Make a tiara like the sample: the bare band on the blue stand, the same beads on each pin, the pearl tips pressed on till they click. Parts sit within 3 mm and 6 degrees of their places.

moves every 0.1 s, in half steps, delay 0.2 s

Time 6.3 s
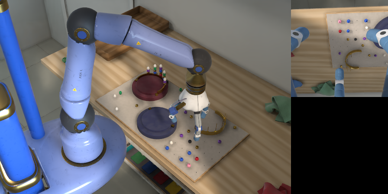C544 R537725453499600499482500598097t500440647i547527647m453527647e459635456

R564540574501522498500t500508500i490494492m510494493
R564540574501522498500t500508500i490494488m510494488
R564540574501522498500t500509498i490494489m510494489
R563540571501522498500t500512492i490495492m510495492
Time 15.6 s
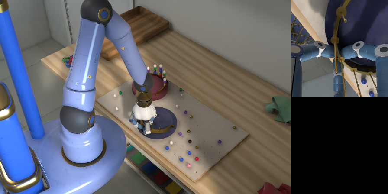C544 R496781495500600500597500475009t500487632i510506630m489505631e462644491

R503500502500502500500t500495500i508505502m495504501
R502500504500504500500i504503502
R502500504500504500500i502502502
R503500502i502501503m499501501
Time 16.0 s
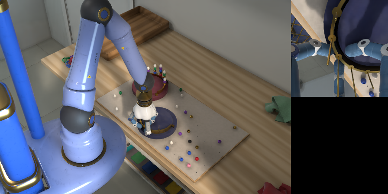C544 R496781496500600500597500475021t500481632i516509631m484509632e462644492

hold
R500488500
R497472498
R497448498
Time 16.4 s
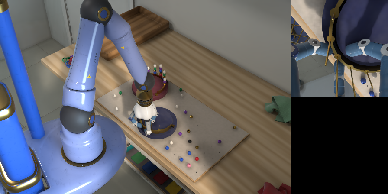C544 R497780496500600500596500473024t500480632i518510632m482510633e461644492

R498426499i499500500
R498424499i499500499
R500436500
R500462500
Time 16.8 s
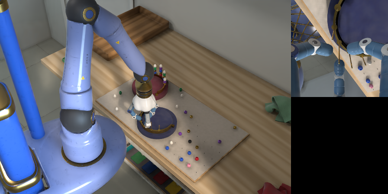C544 R496767496500600501596500473025t500480632i519511634m482510633e453639483

R500486500
hold
hold
R497492508500492500500
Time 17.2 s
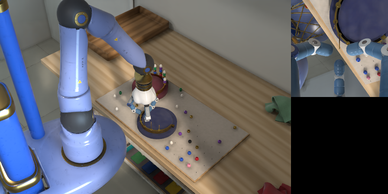C544 R496760496500600500596500473025t500480632i518511633m482510633e449635473

R495488518500484500500
R492500531500474500500
R491516539500466500500e495512544
R490522544500464500500
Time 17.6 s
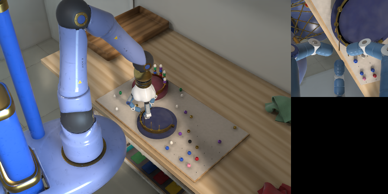C544 R495759499500600500598500482025t500480632i518511633m482510633e449635472

R490522544500464500500
R488522543502464501500
R488520543503462499500
R488520543501462498500
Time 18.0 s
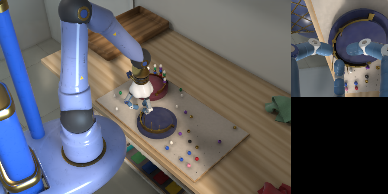C544 R493764508500600499600500509025t500480632i518511633m482510633e448638482

R488522543500464500500
R488522543502464501500
R490520544502464501500
R488520543502462501500
